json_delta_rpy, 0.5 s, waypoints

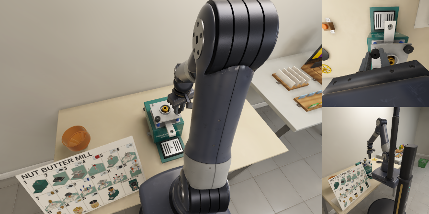R 410 -81 247, 0 1 -100, -27 96 1, 25. Base. Head -17 53. Camera 12 131 850, 58 -18 -79, -30 -96 0

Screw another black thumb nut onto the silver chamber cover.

{"arm": {"position": {"x": 2.2, "y": 0.1, "z": -17.2}, "rotation": {"roll": -0.6, "pitch": -0.3, "yaw": 0.0}, "grip": 0.18}}
